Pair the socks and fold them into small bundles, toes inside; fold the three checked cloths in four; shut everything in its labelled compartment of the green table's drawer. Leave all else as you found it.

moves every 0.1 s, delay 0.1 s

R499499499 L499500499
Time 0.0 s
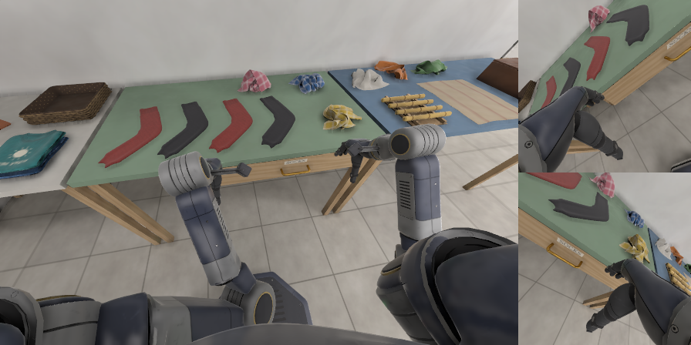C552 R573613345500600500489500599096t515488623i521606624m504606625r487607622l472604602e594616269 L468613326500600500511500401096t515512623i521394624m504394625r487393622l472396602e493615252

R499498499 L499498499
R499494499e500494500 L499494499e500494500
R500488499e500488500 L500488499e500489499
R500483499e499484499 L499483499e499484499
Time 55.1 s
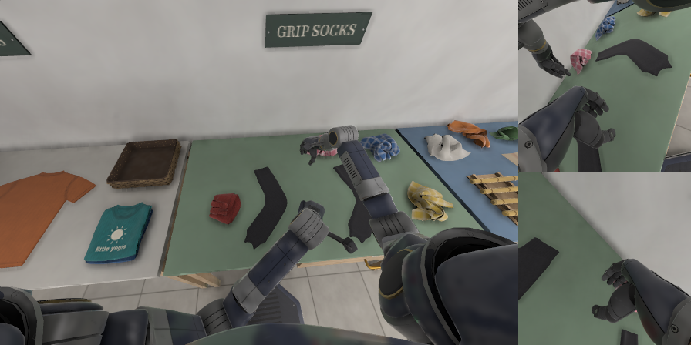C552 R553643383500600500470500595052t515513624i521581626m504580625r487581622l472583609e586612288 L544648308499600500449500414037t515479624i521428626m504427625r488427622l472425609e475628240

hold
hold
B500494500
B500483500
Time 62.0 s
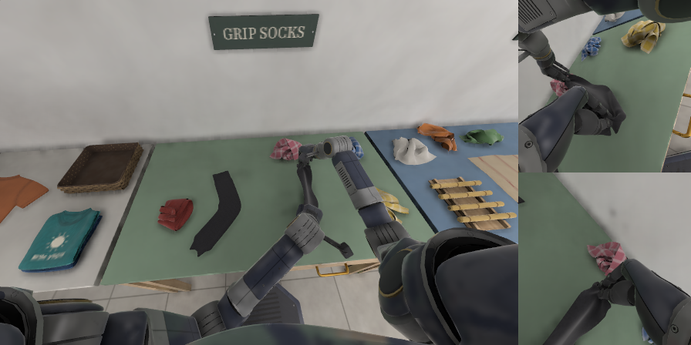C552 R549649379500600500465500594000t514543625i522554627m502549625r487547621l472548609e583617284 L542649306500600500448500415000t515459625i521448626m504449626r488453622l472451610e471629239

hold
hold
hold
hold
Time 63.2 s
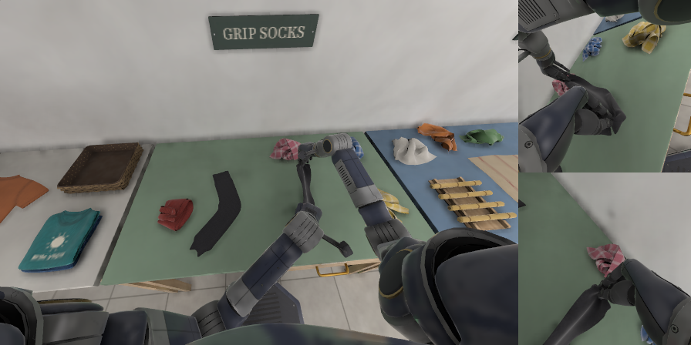C552 R548648379500600500465500594000t514543625i522554627m502549625r487547621l472548609e583616284 L541648306500600500448500415000t515459625i521448626m504449626r488453622l472451610e472629239

hold
hold
hold
hold
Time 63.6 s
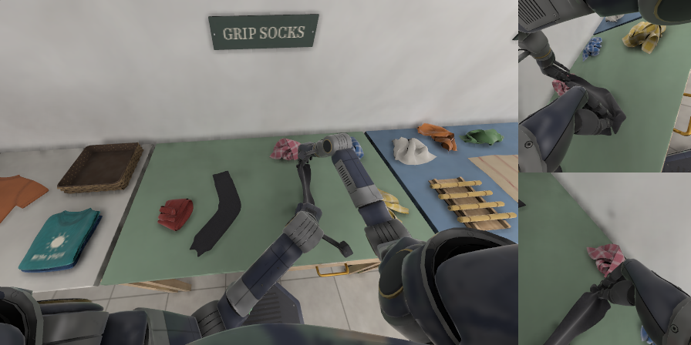C552 R548648379500600500465500594000t514543625i522554627m502549625r487547621l472548609e583616284 L541648306500600500448500415000t515459625i521448626m504449626r488453622l472451610e472629239

hold
hold
hold
hold
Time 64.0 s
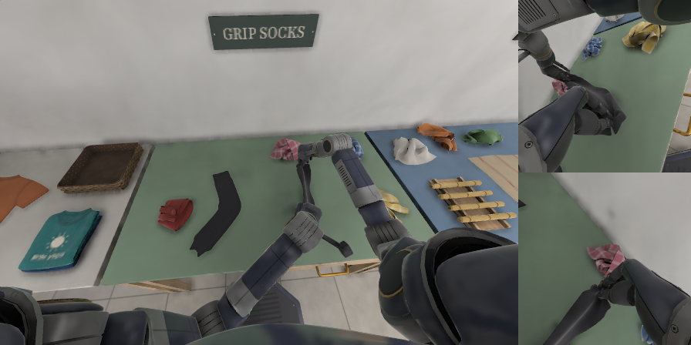C552 R548648379500600500465500594000t514543625i522554627m502549625r487547621l472548609e583616284 L541648306500600500448500415000t515459625i521448626m504449626r488453622l472451610e472629239

hold
hold
hold
hold
hold
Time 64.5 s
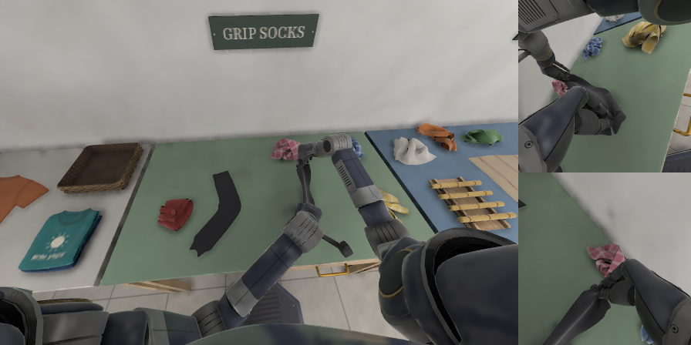C552 R548648379500600500465500594000t514543625i522554627m502549625r487547621l472548609e583616284 L541648306500600500448500415000t515459625i521448626m504449626r488453622l472451610e472629239

hold
hold
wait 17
R491496498e502497504 L492496498
R482492498 L483493498
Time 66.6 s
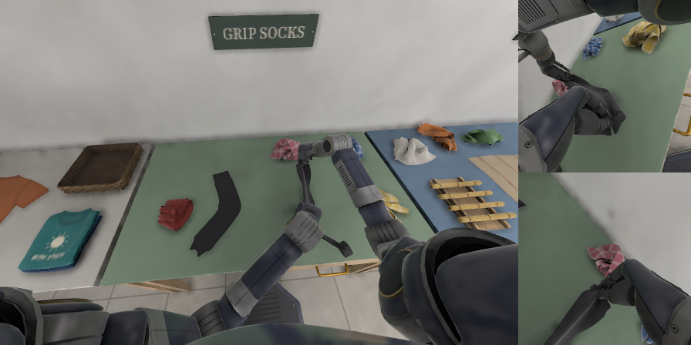C552 R548648379500600500465500594000t514543625i522554627m502549625r487547621l472548609e583616284 L541648306500600500448500415000t515459625i521448626m504449626r488453622l472451610e472629239

R474489498 L473490498
R468488497 L466488498
R464488497 L463489497
R464489497 L463490496
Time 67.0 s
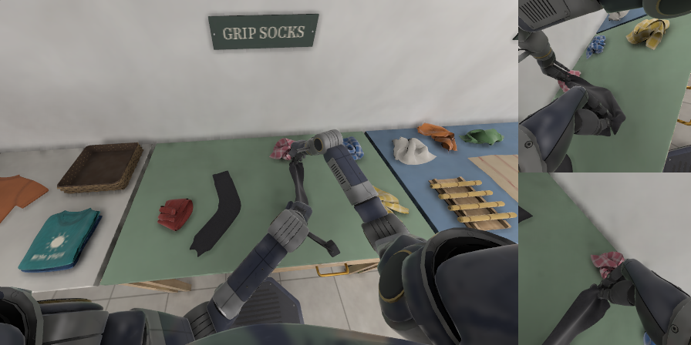C552 R538644378500600500465500594000t514543625i522553627m502550625r487547621l472548609e582615288 L530644306500600500448500415000t515459625i521448626m504449626r488453622l472451610e466631239

R464491497 L463492496
R464494496 L463495496
R463497495e487495513 L462497495
R461499494e487495513 L461499494
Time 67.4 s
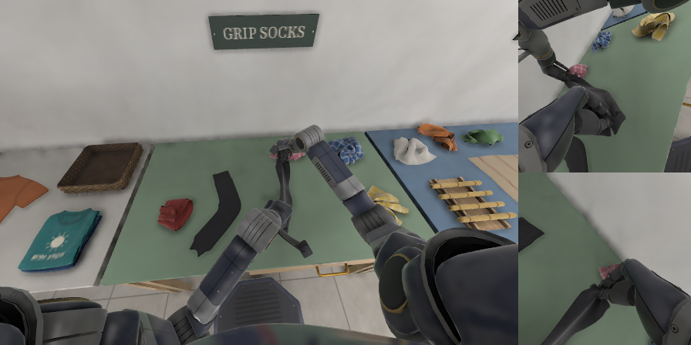C552 R522640378500600500465500594000t514543625i522553627m502550625r487547621l472548609e576614294 L514640304500600500448500415000t515459625i521448626m504449626r488453622l472451610e455633237

R460500492 L459500492
R460500490 L458501490
R461500489 L459501489
R462501489 L460501489e456491486
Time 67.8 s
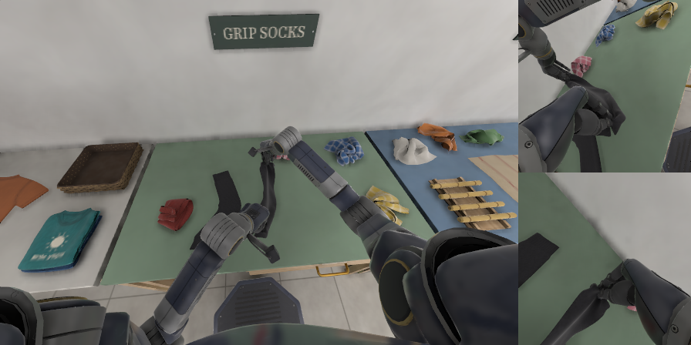C552 R505640375500600500465500594000t514543625i522553627m502550625r487547621l472548609e569612299 L497640302500600500448500415000t515459625i521448626m504449626r488453622l472451610e439634233

R464501490 L463502491e457488485
R467501492 L466502492e463487484
R471502495 L470503494
R475504497 L475505497
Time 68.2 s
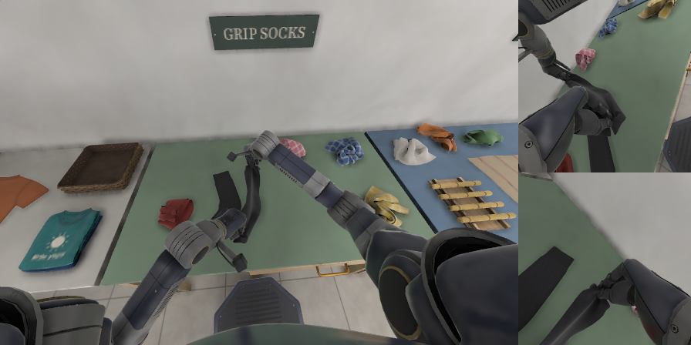C552 R490641371501600500465500594000t514543625i522553627m502550625r487547621l472548609e561611303 L480641298500600500448500415000t515459625i521448626m504449626r488453622l472451610e421629227

R480509499 L480510500
R483514501 L482515501
R484517502 L483517502
R484517501 L484518502
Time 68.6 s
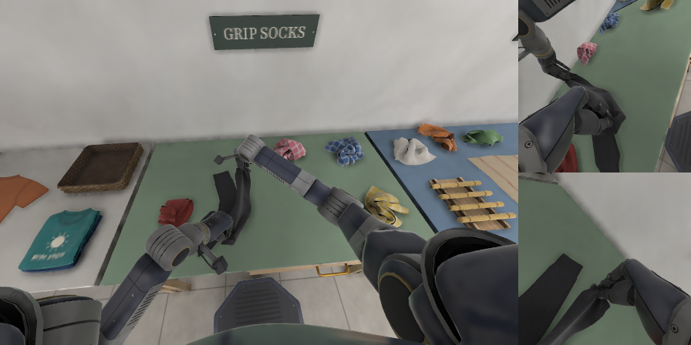C552 R480645371501600500465500594000t514543625i522553627m502549625r487547621l472548609e554610305 L471646298500600500448500415000t515459625i521448626m504449626r488453622l472451610e411623220

R484516501 L484516502
R483514501 L484514501e487489491
R483512501 L483514501
R484512501 L483513501
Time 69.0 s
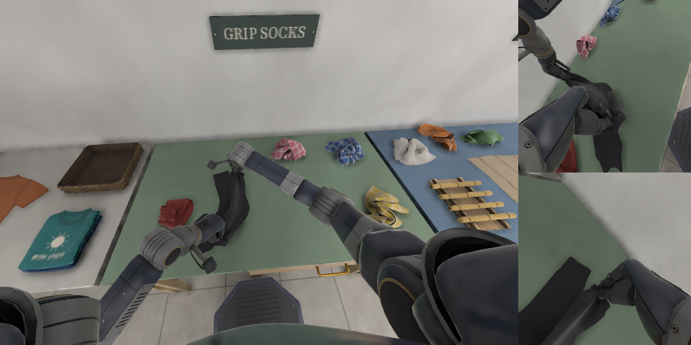C552 R472653372501600500465500594000t514543625i522553627m502549625r487547621l472548609e548609306 L463653299500600500448500415000t515459625i521448626m504449626r488453622l472451610e406619215

R484512501e486494504 L483512501
R484512502 L484512501
R484511502 L485512501
R485511501500500501500 L485511500
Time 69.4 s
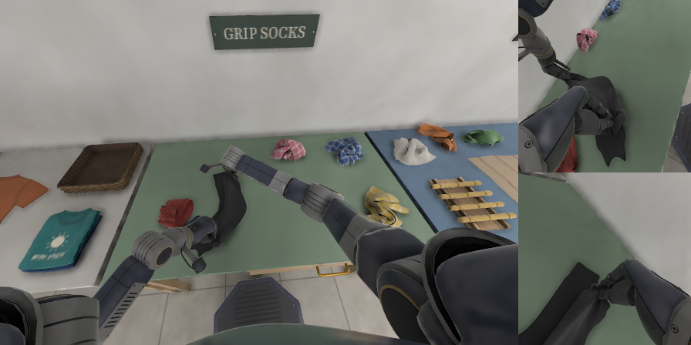C552 R465658373501600500465500594000t514543625i522553627m502549625r487547621l472548609e542607307 L456659300500600500448500415000t515459625i521448626m504449626r488453622l472451610e402614212

R485510501 L486511499
R485510502 L486511499
R486510502 L487511499
R487509502 L488510499
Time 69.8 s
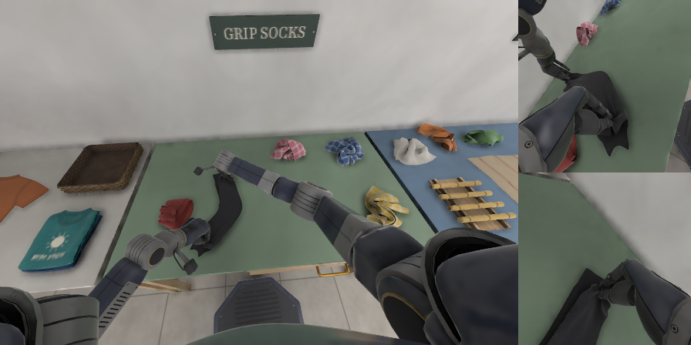C552 R458664374500600500465500594000t514543625i522553627m502549625r487547621l472548609e534605307 L449664300500600500448500415000t515459625i521448626m504449626r488453622l472451610e400611209

R490507501 L491507499
R493505500 L494505499
L497503499
hold
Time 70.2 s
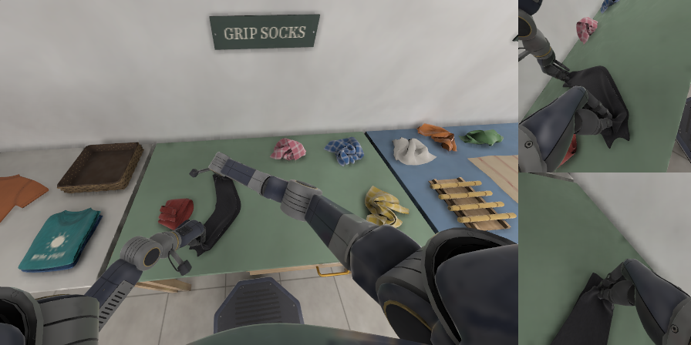C552 R453667375500600500465500594000t514543625i522553627m502550625r487547621l472548609e527602307 L444668300500600500448500415000t515459625i521448626m504449626r488453622l472451610e398609208

hold
R501500499
L501499499
hold
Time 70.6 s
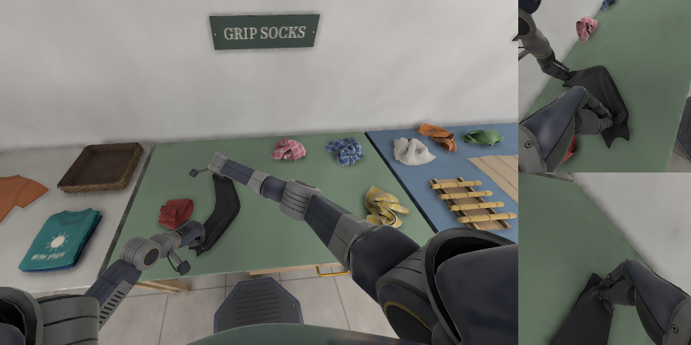C552 R452668375500600500465500594000t514543625i522553627m502550625r487547621l472548609e527602307 L444668300500600500448500415000t515459625i521448626m504449626r488453622l472451610e398609208

hold
R502499499 L502499499
R503499500 L503499499
hold
hold
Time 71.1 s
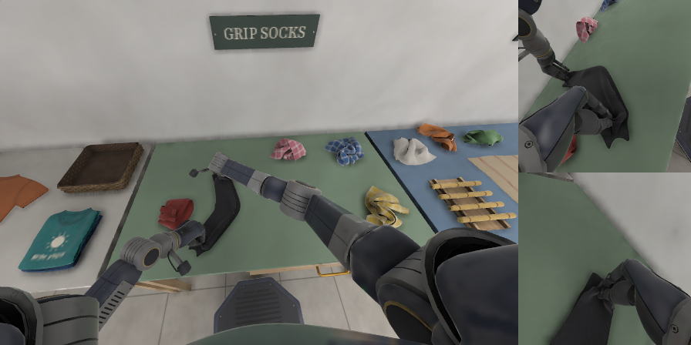C552 R453667375500600500465500594000t514543625i522553627m502550626r487547621l472548609e527602307 L444668300500600500448500415000t515459625i521448626m504449626r488453622l472451610e398609208

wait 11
R501499500t504530486i497480491m503493496r500503501l500503500 Lt504470486i499516493m501506496r499497500l499497500
R501500501t502509495i499496498m502505499r500508500l498513501 Lt502492495i500500498m500493499r499486502l498488501
R500500501t501486499i499512499m501517500r500518501l498520501 L501499498t500515499i499483500m500482500r499477501l499476501
R500500501t501484500i499516499m501522501r500518500l500519500 Lt500522500i498481500m500477501r500478500l501477500
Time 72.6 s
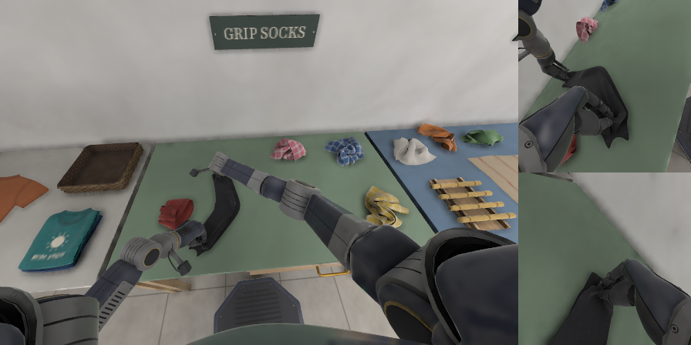C552 R453668376500600500465500594000t514543625i523555627m503554625r487552621l471556610e527602307 L444668300500600500448500415000t515458624i523446626m504445625r487444623l471443610e398609208

R501500501t501476500i498518499m501516500r501512500l502512499 L500499498t500527501i498483499m500482500r501486499l502487499
R501499501t500486500i499510500m501507500r500509500l502506499 L500499498t500514500i499489499m500492499r501492499l502493499
R500499501t499494499i499503499m500500499r500505500l501503499 L501499498t500505500
R500500501i500499500 L501499498i500498500
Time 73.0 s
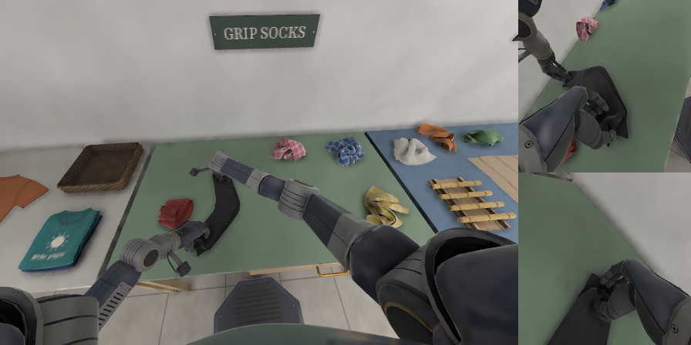C552 R452668377500600500465500594035t515522624i521572626m504572626r488570622l472572609e526601307 L444667300500600500448500415042t515482624i521426625m504425625r487425622l472424610e398608208

R500500501t500501500l500501500 L500499498t500499500
R500499501 L500499498
R500499502 L501500497
L501500497
